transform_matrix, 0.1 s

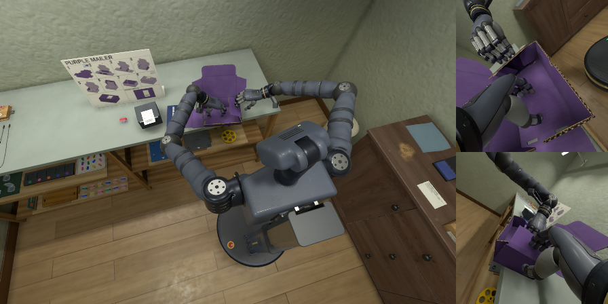R 570 -36 882, 9 45 -89, 18 87 46, 44, tips 15 17 124, 22 78 125, 4 75 125, -12 77 121, -27 79 109. L 599 111 819, 0 0 -100, 14 99 0, 54, tips 16 -14 125, 21 -78 126, 4 -88 126, -12 -87 122, -27 -88 109. Base. Camera -113 254 1810, 42 -14 -90, -27 -96 2
right matrix: -0.979 0.183 0.092 0.570 0.204 0.872 0.446 -0.036 0.002 0.455 -0.890 0.882; gripper: 0.044; thumb: 0.015 0.017 0.124; index: 0.022 0.078 0.125; middle: 0.004 0.075 0.125; ring: -0.012 0.077 0.121; little: -0.027 0.079 0.109
left matrix: -0.990 0.138 0.000 0.599 0.138 0.990 0.004 0.111 0.000 0.004 -1.000 0.819; gripper: 0.054; thumb: 0.016 -0.014 0.125; index: 0.021 -0.078 0.126; middle: 0.004 -0.088 0.126; ring: -0.012 -0.087 0.122; little: -0.027 -0.088 0.109
base: 0.000 0.000 0.000

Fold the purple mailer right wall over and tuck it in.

right matrix: -0.979 0.184 0.090 0.571 0.205 0.873 0.443 -0.036 0.003 0.452 -0.892 0.880; index: 0.021 0.076 0.126; middle: 0.004 0.076 0.125
left matrix: -0.990 0.138 -0.001 0.601 0.138 0.990 0.017 0.120 0.003 0.017 -1.000 0.863; gripper: 0.060; thumb: 0.015 -0.010 0.125; index: 0.021 -0.082 0.126; middle: 0.004 -0.089 0.126; ring: -0.012 -0.086 0.122
base: 0.000 0.000 0.001
